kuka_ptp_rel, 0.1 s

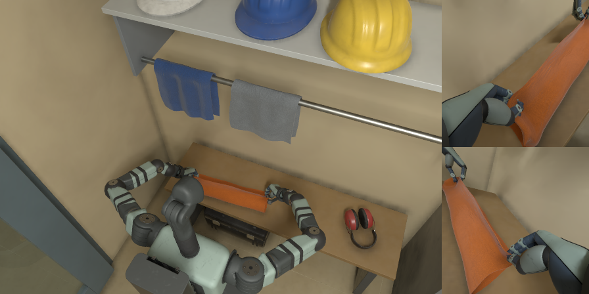R joints 77 38 79 77 26 -9 -75, 570 -98 523, -17 36 -92, 84 54 5, 0, tips 14 40 101, 19 47 105, 7 46 105, -10 41 103. L joints 57 66 107 95 41 5 -74, 505 284 520, -12 -30 -95, -98 17 7, 0, tips 18 -44 100, 20 -54 106, 4 -40 104, -11 -40 102. Torso joints 439. Camera -287 -379 2149, 51 31 -80, 43 -90 -8

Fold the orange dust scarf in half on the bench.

R: PTP_REL {A1 -0.09, A2 -2.33, A3 -0.71, A4 -3.68, A5 0.36, A6 -1.17, A7 -0.19}
L: PTP_REL {A1 1.04, A2 -2.24, A3 -0.58, A4 -4.07, A5 1.51, A6 -1.59, A7 -0.81}
